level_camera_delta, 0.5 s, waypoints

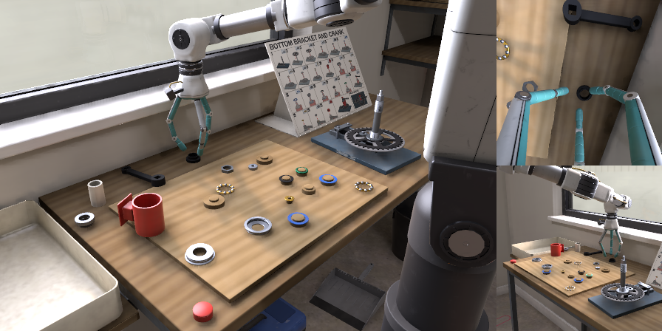R -141 488 1050, 0 100 0, -46 0 89, 49, tips 0 -32 199, 27 15 200, -27 15 199. Base. Camera 532, 0 46 89, 100 0 0

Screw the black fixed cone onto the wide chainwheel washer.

R490532509500500500501t500500500i500500500m500500500 B500500500
